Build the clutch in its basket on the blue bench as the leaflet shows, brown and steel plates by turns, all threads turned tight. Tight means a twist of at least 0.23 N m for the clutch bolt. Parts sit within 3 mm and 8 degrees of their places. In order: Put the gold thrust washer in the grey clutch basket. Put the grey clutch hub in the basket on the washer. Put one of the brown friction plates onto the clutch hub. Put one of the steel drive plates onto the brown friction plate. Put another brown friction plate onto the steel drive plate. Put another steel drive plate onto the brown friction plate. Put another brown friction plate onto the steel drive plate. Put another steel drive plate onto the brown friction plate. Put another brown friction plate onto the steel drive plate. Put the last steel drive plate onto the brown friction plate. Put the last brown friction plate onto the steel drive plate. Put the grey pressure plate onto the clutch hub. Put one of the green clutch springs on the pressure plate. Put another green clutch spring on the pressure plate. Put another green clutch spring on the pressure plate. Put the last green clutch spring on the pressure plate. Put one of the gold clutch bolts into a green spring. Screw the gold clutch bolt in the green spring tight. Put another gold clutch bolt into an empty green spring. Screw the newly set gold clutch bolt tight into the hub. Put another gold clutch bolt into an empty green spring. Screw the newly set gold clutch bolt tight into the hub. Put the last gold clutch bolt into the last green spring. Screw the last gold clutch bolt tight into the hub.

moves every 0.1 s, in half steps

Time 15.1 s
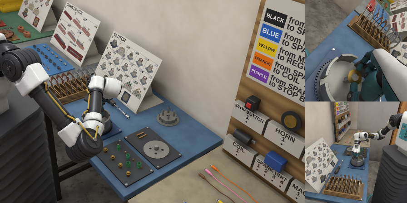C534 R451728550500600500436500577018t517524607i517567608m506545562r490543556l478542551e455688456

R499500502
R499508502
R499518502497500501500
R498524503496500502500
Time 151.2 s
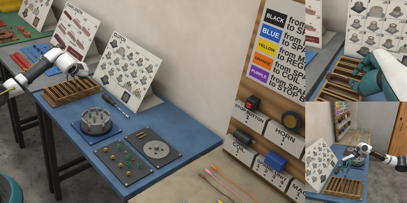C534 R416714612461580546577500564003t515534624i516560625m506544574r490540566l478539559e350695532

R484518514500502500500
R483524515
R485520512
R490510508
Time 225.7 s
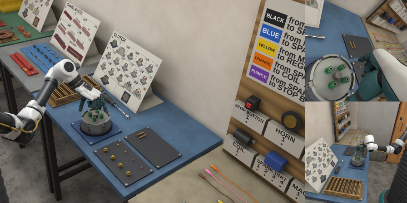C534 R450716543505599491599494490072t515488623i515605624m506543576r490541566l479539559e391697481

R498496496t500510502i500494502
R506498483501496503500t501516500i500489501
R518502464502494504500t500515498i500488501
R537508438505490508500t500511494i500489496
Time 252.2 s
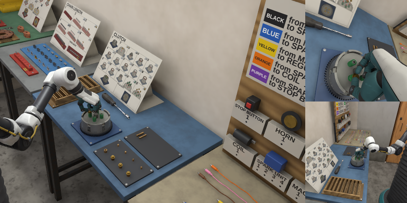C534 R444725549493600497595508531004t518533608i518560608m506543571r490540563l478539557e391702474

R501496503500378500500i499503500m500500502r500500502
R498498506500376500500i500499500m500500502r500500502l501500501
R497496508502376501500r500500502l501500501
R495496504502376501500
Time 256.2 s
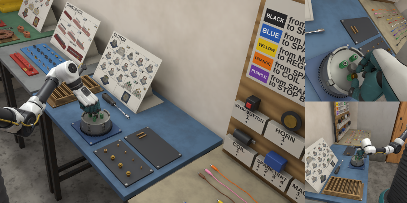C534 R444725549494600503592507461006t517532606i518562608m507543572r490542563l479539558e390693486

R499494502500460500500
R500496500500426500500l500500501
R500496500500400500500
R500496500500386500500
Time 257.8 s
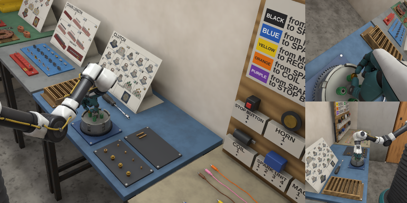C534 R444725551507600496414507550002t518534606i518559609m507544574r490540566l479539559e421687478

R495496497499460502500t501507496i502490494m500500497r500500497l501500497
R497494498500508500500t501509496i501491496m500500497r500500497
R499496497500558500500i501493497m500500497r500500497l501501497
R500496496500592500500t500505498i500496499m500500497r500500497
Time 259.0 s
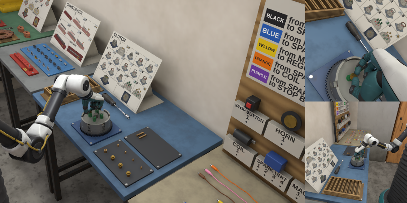C534 R445725549495600494556508583000t518535606i520556607m507545563r490541557l478541551e401704466

R494498498498618499500r499502499
R494498498499618497500
R493498500499616497500
R493498500498614499500
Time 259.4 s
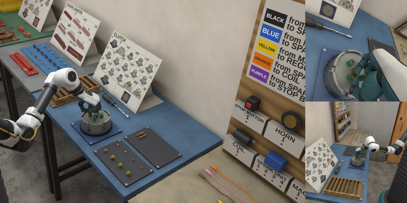C534 R445725549493600499599507514000t518535606i519556607m507545563r490543556l478542551e390700477

R493496500498596499500
R494496501498566499500t501508496i501493496
R496496502498506499500t500503498i500497498
R498498503500448500500t500499500i500501500
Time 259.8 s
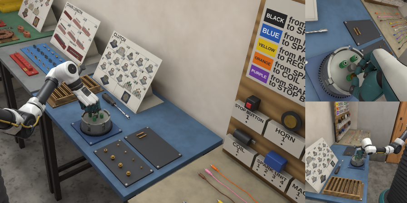C534 R444725549493600502595507470000t517535606i519556607m507545563r490543556l478542551e390694485

R499498502500406500500t501496501i500503500
R499496502500386500500t501495502i500504500
R501496503500380500500t500498500
R501496503500380500500i500503500m500499502r500499502l500499501
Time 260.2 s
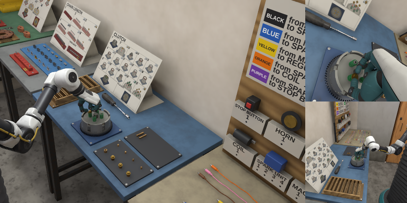C534 R444725550493600496589508544006t518531607i519560607m507545563r490543556l478542551e392702473

R499496502502380501500i499502500m500499506r500499504l501498503
R499496502502378501500m500498507l501498505
R498496503502378501500m499499507r500499506
R496496502502380501500m499500505
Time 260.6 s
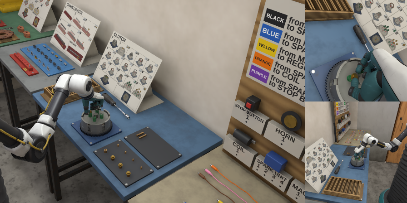C534 R445725550499600492522508597005t518532606i518562607m507543571r490541561l479540555e407703464

R494496501502382501500r500499505l500500502
R494496501501384503500t500503500i500497500m500501502l500500504
R494494501501384503500t500505500i500496500
R496494500501386503500i500496500
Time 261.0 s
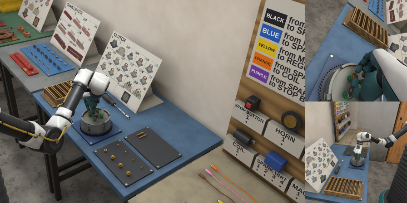C534 R445725551505600494441508581003t518534606i518560607m506544574r490540566l478539559e420694470

R496494500501394503500t499498500i500496501
R493496500499406502500i500496501
R494496498499444502500t500500499i501498499l501500499
R498496496499494502500t500504498i500498498m500500498r500500498l501500498
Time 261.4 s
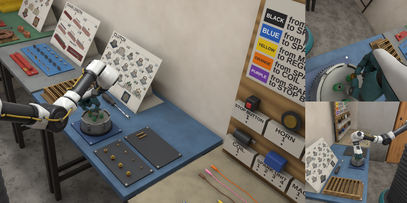C534 R444725551506600498405507531002t517533606i519556608m506544574r490540566l479539560e421682483

R500496496500544500500t501506498i501497498m500500497r500500497l500500497
R500496496498584499500t500504499m500500497
R500496496498606499500t501504499m500500497r500501498l500500498
R500498496500616500500t501505498i500496498r500501498l501500498
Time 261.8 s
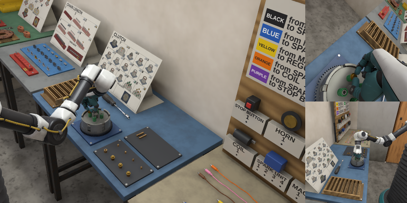C534 R445725551505600494432508573000t517535606i519556608m506544570r490540563l478540557e421692472

R499498497501616498500t501506497i500495497m500500498r500501498
R499498497501618498500t502507497i501494497m500500498r500501498l500501498
R499498497500618500500
R498498496500618500500t502508496i502492496m500500498r500501498l500501498
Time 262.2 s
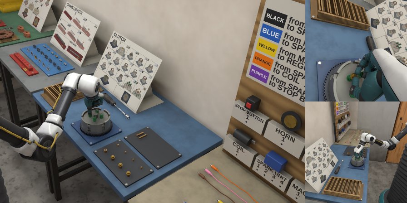C534 R445725550499600492509508599000t517535606i519556608m506544568r490542560l478541554e411702464

R498498496501618498500
R495498497501618498500t502509495i501491495m500501498r500500498
R495498497498618499500
R495498497498618499500t502511494i501490494m500501498r500501498l500500499
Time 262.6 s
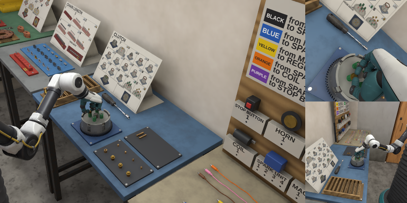C534 R445725549493600496581508558000t517535606i519556608m506545566r490542558l478541553e395704470

R494498498498616499500
R494498498498616499500
R494498498498604499500t502512494m500500498r500500499l500501499
R496498500497582498500t502511494
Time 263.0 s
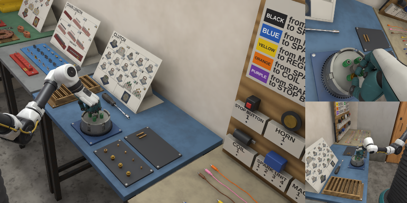C534 R444725549492600502598508482001t517535606i519556608m506545564r490543557l478541552e390696482

R494498501498550499500t501505498i501495498m500500499
R497496501498522499500t500499500i500501500m500500501r500500501l500499501
Rt500497500i500502500
Rt500496500i499504500
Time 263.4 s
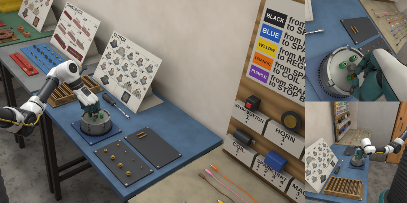C534 R444725549493600502591507460002t517534606i519557608m506545564r490543557l478541552e391692487

hold
R496496500t500499500i499503500m500499504r500500502l501499502
Ri500502500m500499507l501499504
Rm500499507r500497504
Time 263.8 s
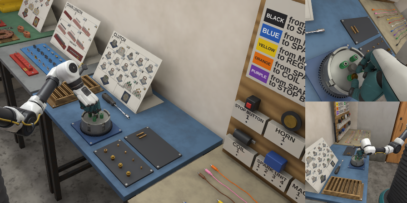C534 R444725549493600502591507460006t517531606i518561608m506544568r490542559l478540554e391692487

Rm500500505r500498504l500500503
Rm500500503r500500503
Rm500500502r500501503l500500502
R497496498503480499500m500500502r500500502
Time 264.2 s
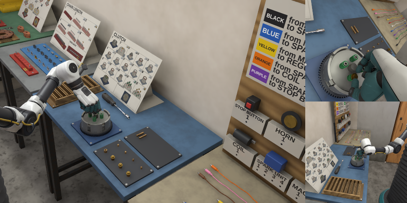C534 R444725549493600502591507460006t517532606i518562608m506544573r490541564l478540558e391692487

R497496498503448499500
R499498497500420500500r500499501l501500501
R501498498500404500500r500499501
R500498500501396498500r500500501
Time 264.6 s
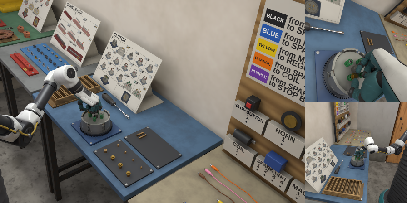C534 R444725549492600499599508511006t517532606i518562608m506544574r490540565l479540559e390700478

R501496503501394498500l500499501
R501496503501394498500
R499496502500394500500
R496496502500394500500
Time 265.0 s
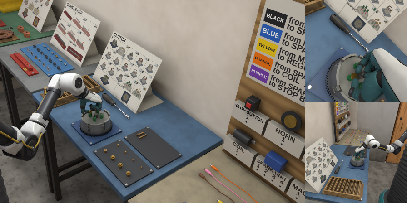C534 R445725550496600494564507577006t517532606i518562608m506544574r490540566l479539560e398704467

R496496502502392501500t501501500i500499500
R496496502502392501500t500505500i500495500
R497496501502394501500t500505500
R497496501501402503500t500504500i500495500
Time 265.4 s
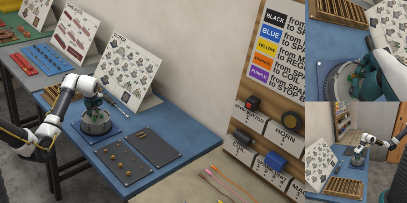C534 R445725550502600493491507599002t517535607i518558608m506544574r490540566l479539560e413701463

R497496501499414502500t500498500i501495500
R497496501499448502500t500499499i500498499l500500499
R496498500501492503500t501502498i501497497m500500498r500500498l500501498
R498498496500544500500t501504498i501496497m500500497r500500497l501500497
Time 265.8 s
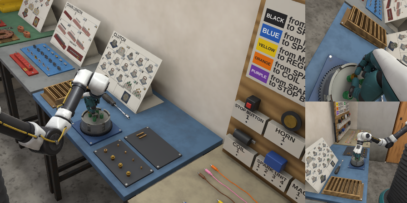C534 R445725551503600494455507589000t517534606i519555607m506544574r490540565l478539559e419696467

R499496494500588500500i501497499m500500497l501500498
R499496494500612500500t501504499i501496499m500500497r500500497l500501498
R499498494500620500500t501505498i501494498m500500497l500501498
R498498496500622500500t501506498i501493497m500500497r500501498
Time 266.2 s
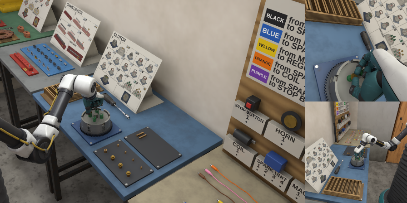C534 R445725550498600493525507597000t518535606i519556608m506544570r490540562l479540556e407703464

R498498496500622500500t501506497i501493496r499501498l500500498
R496498495500622500500t501507497i501492496m500500498
R494500494498622499500t501508496i501492495r500501498l500501498
R493498496498622499500t501509496i501491495m500501498r500501498
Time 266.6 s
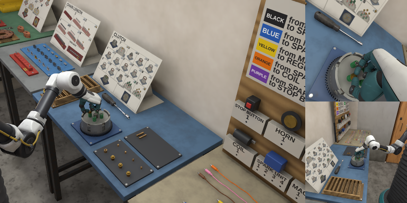C534 R445725549493600498590507542000t518535606i520555608m506544567r490541560l478540554e392703472

R492498497498620499500
R494498498498606499500t501510495i501490494m500500498r500501498l500500499
R494498498498582499500m500500498
R496498500498528499500t501505498i499494497m500500499r500500499
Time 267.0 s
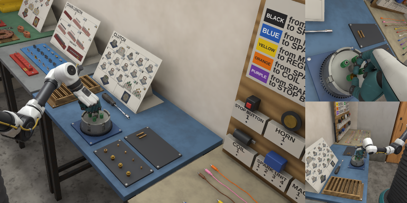C534 R444725549493600503595507470000t517535607i524554608m507544565r490543557l478541553e390695484

R497498501498466499500t501500500i497500500m500500501r500499501l500500501
R499500502500416500500t501497500i497503500
R500498500500390500500t501495500i500505500r500500501
R500498500500382500500t500495501i499505500
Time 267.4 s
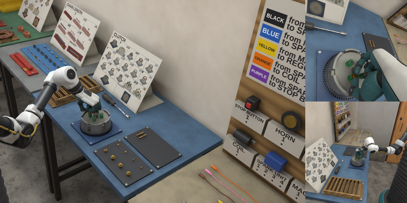C534 R444726549493600499598507518004t518533606i521558608m506544566r490542558l478541553e390701476

R499496502501380498500t500499500
R498496503501376498500i498503500m500499504r500499503l500500502
R498496503500378500500m500499505r500499504
R498496503500378500500i499501500m500500505r500499505
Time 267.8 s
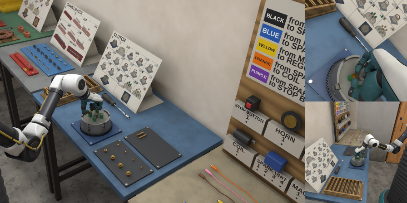C534 R445726550497600493550508586006t518532606i519562608m506543569r490541561l478541555e401704466

R496496502502376501500i499500500m500500504r500499503l500500502
R496494502502378501500m500500503r500500502
R496494502502384501500m500500502r500500502
R494494501502384501500t500505500i500495500m500500502l501498503
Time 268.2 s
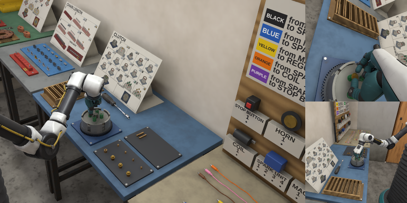C534 R445726550504600493466508594006t518532606i518562608m506543573r490541565l478541557e417698466

R494494501501384503500
R496494500501390503500i501494500
R496494500500402500500t499500499i500497498
R495494497500432500500t499504497i501494496m500500498r500500498l500500499
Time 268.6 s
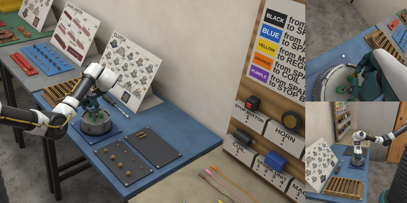C534 R444726551507600498410507543002t518534607i518559609m507543574r490540566l479539559e421685480

R497496498499478502500t500508495i502490493m500500497r500500497l501500497
R499496497499528502500m500500497
R499498497500574500500i501493497m500500497r500500497l501501497
R500498496500602500500t501509496i501492497m500500497r500500497
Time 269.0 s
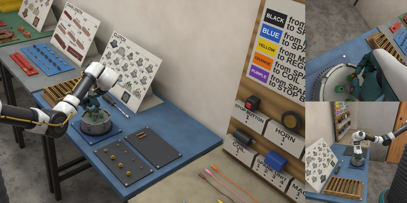C534 R444725551506600497416507553000t517535606i519556607m507543571r490540562l479539556e421688477

R500498496500614500500m500500497l500500498
R499498497500616500500t503511495i502491496m500500497r500500497l500500498
R498498496500618500500m500500497l500500498
R498500496500616500500
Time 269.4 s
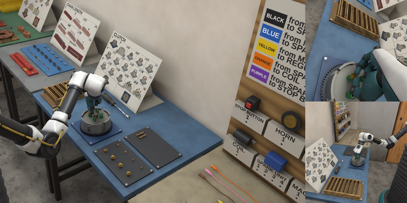C534 R445725550502600493482507598000t516536606i520556608m507543567r490540559l479540554e415699464

R496500495500618500500t503511494i501490495m500500497r500501498l500501498
R496500495500616500500
R495500497500618500500
R493500496500620500500i498490494m500501498r499501499l500501499
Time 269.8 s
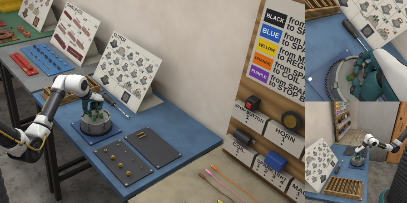C534 R445725549495600495562507578000t516536607i523555608m507543564r491541557l478541552e399704467

R492500497498618499500
R494500498498616499500
R494500498498616499500t504512493i501490494m500501500r500501499
R494500498498608499500
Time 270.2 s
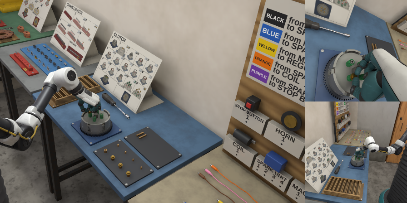C534 R445725549492600501600507506000t516535607i519555608m507545563r490542556l478541551e390699478

R494500498498588499500
R494498498498560499500t502507496i501494497
R496498500498530499500t500501500i500499500
Rt500498500i500502500
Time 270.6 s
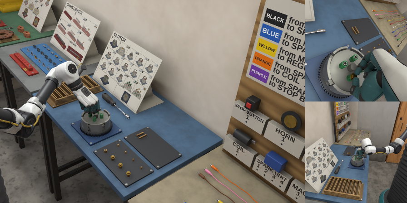C534 R444725549494600503592507461000t516535606i519555608m507545563r490543556l478541551e390693486

Rt500496500i499504500
Rt500495501i499505500
Rt500498500i499505500m500499502r500499502l500499501
Rt501500500m500499505
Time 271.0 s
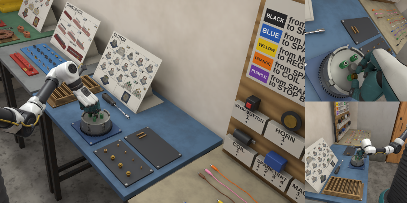C534 R444726549494600503592507461007t516531607i518560608m507545563r490542556l478541551e390693486

Rm500500506r500498506l501498505
Rm500500506l501499504
Rm500500505
Rm500499504r500500502l500501503
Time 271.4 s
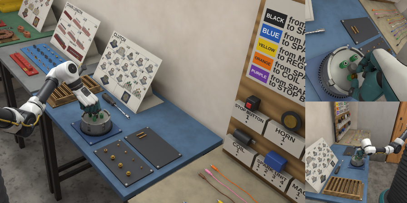C534 R444725549494600503592507461007t517532607i518562608m507544571r490540562l479540556e390693486

Rm500499503r500500502
Rr500500502l500500502
R498496499500488500500r500500502l500500501
R498496499499458502500r500500502
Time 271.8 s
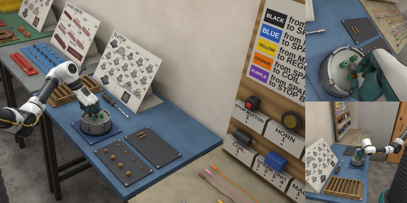C534 R444725549494600503593507464006t517532607i518562608m507543574r490540564l478540558e390693486

R500498500499428502500t501505500i501495500l501499501
R500498500502406501500
R500496500503400499500t500504500i500495500
R500496500501408498500t500497500i501495500
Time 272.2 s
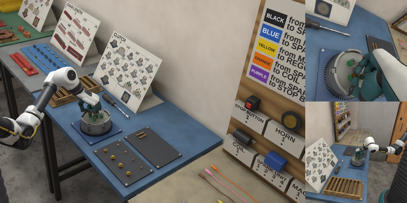C534 R444725549492600498597508524000t518535607i518558608m507543574r490540566l479539559e391701476

R500496500501434498500t500498499i500499499
R498498499500476500500t500502498i501497498m500500499r500500499l500500499
R496496500500518500500t500504498i500497498m500500497r500500497l500500498
R494496498500554500500t500505498i500495498l500500497
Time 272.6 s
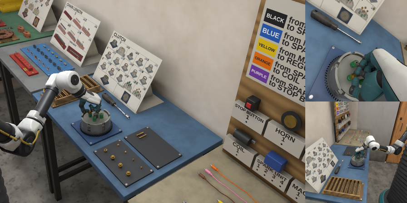C534 R445725549493600497589507545000t518535606i519556607m507543572r490540565l479539558e392703472

R494496498500578500500t501505498i501494498m500500497r500500497
R495498497500586500500t501506498i501493497m500500497r500500497l500501498
R495498497500580500500t501507497i501492496m500500497l500501498
R495498497500564500500t501508496m500500497r500501498l500501498
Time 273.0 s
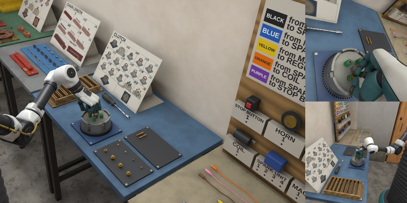C534 R444725549492600501599508490000t517535606i519556608m507543568r490540561l479540555e390697481

R494498498498546499500t501505498i501495498m500500499l500500499
R496498500498524499500t500501500i500499500m500500501r500500501l500499501
Rt500498500i500502500m500500502
Rt500496500i500504500l500500501
